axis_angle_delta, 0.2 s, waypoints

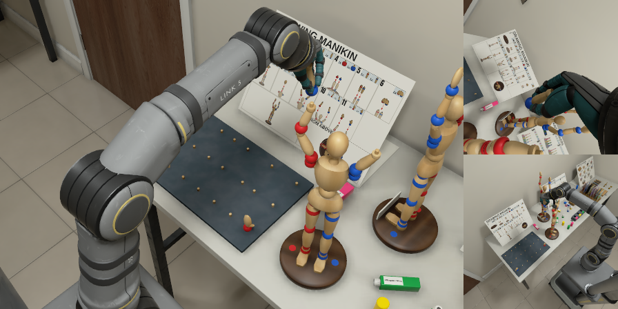R 534 34 1260, 18 -20 -96, 94 33 11, 8, tips 12 26 105, 20 48 106, 5 45 105. Base. Camera -60 -376 1885, 45 47 -76, 71 -70 -1

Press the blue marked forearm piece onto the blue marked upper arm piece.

position: -0.3 -6.2 1.0; rotation: -0.19 0.16 0.97 2.1; gripper: 0.0; thumb: 0.2 0.5 -0.2; index: -0.1 -0.4 -0.2; middle: 0.0 -0.1 -0.1
base: 0.0 0.0 0.0
